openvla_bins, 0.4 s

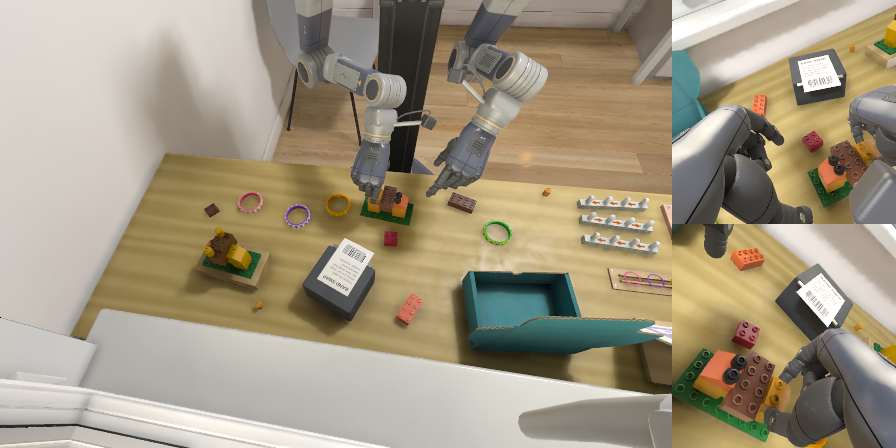R 98 -75 832, 7 50 86, -29 84 -46, 16, tips 15 25 124, 15 67 125, 7 45 63, -10 42 56, -22 42 51. L 215 -103 743, -32 35 88, 32 -83 45, 48, tips 15 -4 124, 15 -90 126, 6 -44 74, -10 -40 66, -21 -39 60. Base. Camera 1521, -7 -49 -87

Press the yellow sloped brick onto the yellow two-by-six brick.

128 129 130 129 128 126 2 128 128 128 128 128 128 128 128 128 128 128 128 128 128 128 128 128 128 128 128 128 127 128 128 128 128 128 128 128 128 128 128 128 128 128 128 128 128 128 128
